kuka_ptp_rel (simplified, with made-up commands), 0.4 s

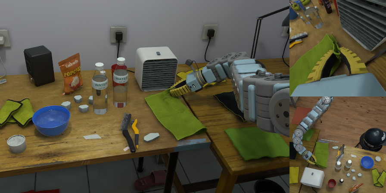R joints 46 21 17 3 66 -28 80, 536 -569 798, 77 17 -62, 21 -98 -1, 3. Torso joints 210. Base. Camera 318 473 1471, 26 -79 -56, -93 -36 7

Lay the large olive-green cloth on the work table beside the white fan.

PTP_REL {A1 6.90, A2 1.84, A3 -5.01, A4 -2.60, A5 -5.26, A6 2.81, A7 -2.80}
GRIP(5.2)
